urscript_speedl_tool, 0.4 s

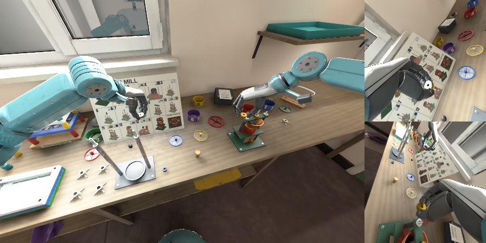R 251 327 373, -1 100 0, -93 -1 38, 18, tips 15 28 125, 24 62 126, 6 62 125. L -166 319 363, 0 100 1, -24 1 -97, 19, tips 15 -28 124, 24 -61 125, 7 -62 125. Base. Head 0 45. Camera 524, 0 71 71, 100 0 0

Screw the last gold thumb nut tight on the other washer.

speedl(in_tool([-0.055, -0.053, -0.012, -0.01, 0.00, -0.26]), a=5) # right
rq_move(246) # right
set_thumb([0.000, 0.000, 0.000]) # right
set_index([-0.002, -0.002, -0.002]) # right
set_middle([0.000, 0.000, 0.000]) # right
speedl(in_tool([0.025, -0.003, -0.106, 0.00, 0.00, -0.69]), a=5) # left
rq_move(244) # left
set_thumb([-0.001, 0.002, 0.001]) # left
set_index([0.000, 0.000, 0.000]) # left
set_middle([0.000, 0.000, 0.000]) # left
set_base([0.000, 0.000, 0.000])
set_head([0.00, 0.00])
